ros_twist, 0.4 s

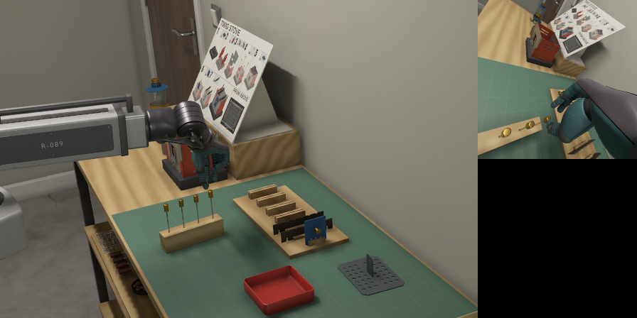R 586 -169 152, 0 0 -100, 88 47 0, 24, tips 15 28 122, 24 67 123, 6 67 123, -8 31 78, -18 32 71. Base. Camera -549 -1551 964, 61 68 -39, 71 -69 -9

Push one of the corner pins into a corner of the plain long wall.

twist: {linear: {x: -0.001, y: -0.004, z: -0.029}, angular: {x: 0.00, y: 0.00, z: 0.00}}
gripper: {position: 0.024}
thumb: {thumb_x: 0.000, thumb_y: 0.000, thumb_z: 0.000}
index: {index_x: 0.000, index_y: 0.000, index_z: 0.000}
middle: {middle_x: 0.000, middle_y: 0.000, middle_z: 0.000}
ring: {ring_x: 0.000, ring_y: 0.000, ring_z: 0.000}
little: {little_x: 0.000, little_y: 0.000, little_z: 0.000}
cmd_vel: {linear: {x: 0.000, y: 0.000}, angular: {z: 0.000}}
